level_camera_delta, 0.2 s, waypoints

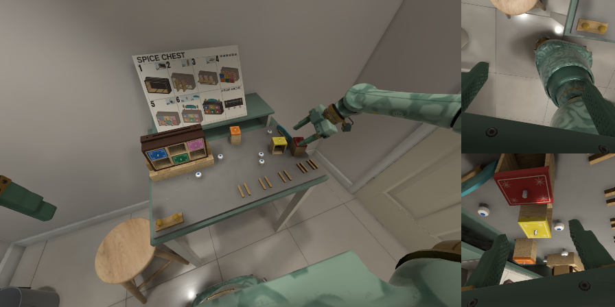R 276 411 467, -54 83 17, 3 22 -98, 70. L -327 220 69, 0 100 0, 96 0 27, 110. Base. Head -16 48. Camera 1346, 0 74 67, 100 0 0

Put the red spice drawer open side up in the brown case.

R563503513476500494500 L500500500 B500500500 E501500
